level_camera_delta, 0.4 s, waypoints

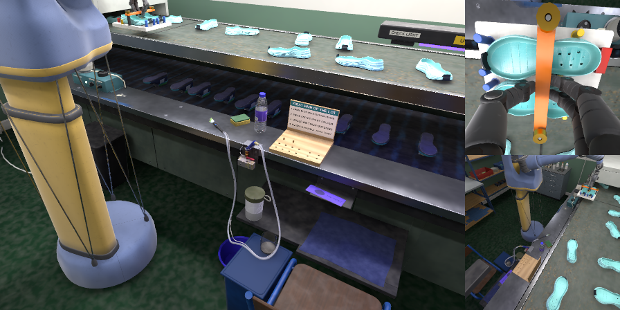R -579 336 2145, 0 100 -1, -85 0 53, 19, tips 0 -21 176, 15 20 178, -15 20 178. Base. Camera 1562, 0 55 83, 100 -1 0

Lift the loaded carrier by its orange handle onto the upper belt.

R512501588502500500485t500530485i500475489m500477490 B500500500
